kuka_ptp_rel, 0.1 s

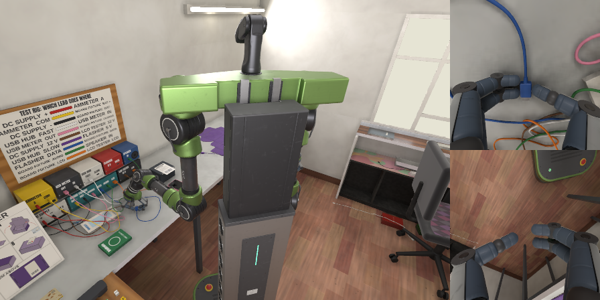R joints 21 -15 132 -39 -101 -118, 317 -385 929, 0 0 -100, 11 99 0, 19, tips 0 -19 130, 12 18 130, -12 18 130. L joints 39 -8 103 -28 -70 -126, 347 489 797, 3 -4 -100, 4 100 -4, 16, tips 0 18 125, 12 -15 128, -12 -14 129. Torso joints 663. Base. Camera -712 260 1757, 84 -21 -50, -23 -97 2

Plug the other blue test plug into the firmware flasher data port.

R: GRIP(19.6)
L: PTP_REL {A1 -0.03, A2 0.01, A3 0.06, A4 0.00, A5 -0.08, A6 -0.02}
L: GRIP(24.7)
L: SET_index({index_x 0.0, index_y -1.5, index_z 0.8})
L: SET_middle({middle_x 0.0, middle_y -1.2, middle_z 0.8})
